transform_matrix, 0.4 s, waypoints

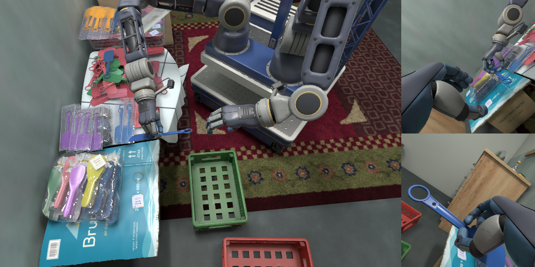R 732 -24 440, 17 55 -82, 69 52 50, 4, tips 14 26 91, 15 47 92, 5 38 53, -8 36 47. L 649 141 556, 18 -36 -92, -62 68 -39, 45, tips 12 -10 104, 18 -68 105, 3 -68 105, -10 -69 102. Camera 942 319 1065, -40 -34 -85, -64 77 -1
right matrix: -0.702 0.692 0.169 0.732 0.649 0.524 0.552 -0.024 0.293 0.497 -0.817 0.440; gripper: 0.004; thumb: 0.014 0.026 0.091; index: 0.015 0.047 0.092; middle: 0.005 0.038 0.053; ring: -0.008 0.036 0.047
left matrix: -0.768 -0.616 0.177 0.649 -0.633 0.685 -0.361 0.141 0.102 -0.389 -0.916 0.556; gripper: 0.045; thumb: 0.012 -0.010 0.104; index: 0.018 -0.068 0.105; middle: 0.003 -0.068 0.105; ring: -0.010 -0.069 0.102

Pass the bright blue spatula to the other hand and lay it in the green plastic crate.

right matrix: -0.874 0.474 0.104 0.686 0.427 0.650 0.629 -0.012 0.231 0.594 -0.771 0.448; gripper: 0.000; thumb: 0.014 0.028 0.089; index: 0.016 0.043 0.090
left matrix: -0.906 -0.392 0.158 0.663 -0.418 0.775 -0.474 0.121 0.063 -0.496 -0.866 0.551
